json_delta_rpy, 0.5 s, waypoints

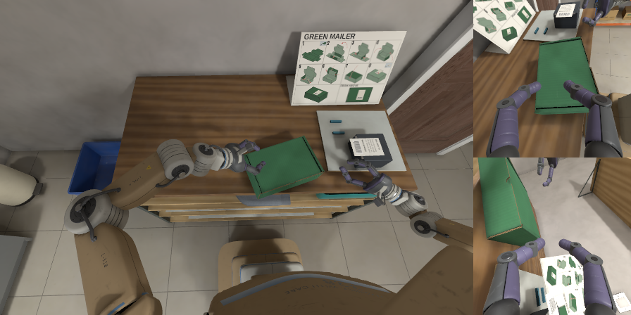R 429 -262 128, 59 80 11, 22 -29 93, 22, tips 0 -20 146, 0 19 147. L 468 48 169, 29 -73 -62, -95 -27 -14, 37, tips 0 27 146, 0 -26 146. Base. Camera 168 145 810, 42 -3 -91, -6 -100 0

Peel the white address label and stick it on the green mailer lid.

{"right": {"position": {"x": 8.5, "y": -26.0, "z": -3.2}, "rotation": {"roll": -1.3, "pitch": -11.0, "yaw": -36.9}, "grip": 0.17, "thumb": {"thumb_x": 0.0, "thumb_y": -0.3, "thumb_z": -0.3}, "index": {"index_x": 0.0, "index_y": 0.7, "index_z": -0.2}}, "left": {"position": {"x": -0.1, "y": -0.2, "z": -0.2}, "grip": 0.30, "thumb": {"thumb_x": 0.0, "thumb_y": 0.3, "thumb_z": 0.1}, "index": {"index_x": 0.0, "index_y": -0.4, "index_z": 0.1}}}
